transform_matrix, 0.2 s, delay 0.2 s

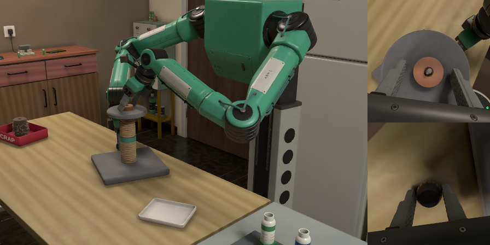R 483 -273 19, -1 1 -100, 34 94 0, 39. L 538 -87 242, 24 -50 -83, -90 -44 1, 67. Base. Camera 1204 1216 659, -54 -78 -32, -82 57 0
right matrix: -0.939 0.345 -0.015 0.483 0.345 0.939 0.007 -0.273 0.016 0.001 -1.000 0.019; gripper: 0.039
left matrix: 0.372 -0.896 0.243 0.538 -0.743 -0.444 -0.501 -0.087 0.557 0.006 -0.830 0.242; gripper: 0.067
base: 0.000 0.000 0.000

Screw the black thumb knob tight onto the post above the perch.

right matrix: -0.938 0.345 -0.012 0.483 0.345 0.939 0.006 -0.272 0.013 0.001 -1.000 0.019; gripper: 0.028
